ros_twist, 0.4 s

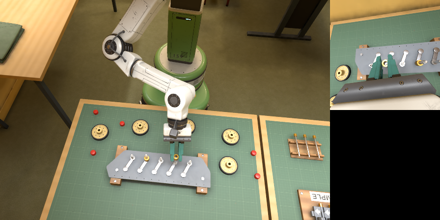R 860 101 116, 63 12 -77, 19 -98 0, 18. Base. Camera 1162 107 949, -50 -9 -86, -20 98 1

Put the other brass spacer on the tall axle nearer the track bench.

twist: {linear: {x: 0.000, y: 0.000, z: -0.022}, angular: {x: 0.00, y: 0.00, z: 0.00}}
gripper: {position: 0.000}
cmd_vel: {linear: {x: 0.000, y: 0.000}, angular: {z: 0.000}}
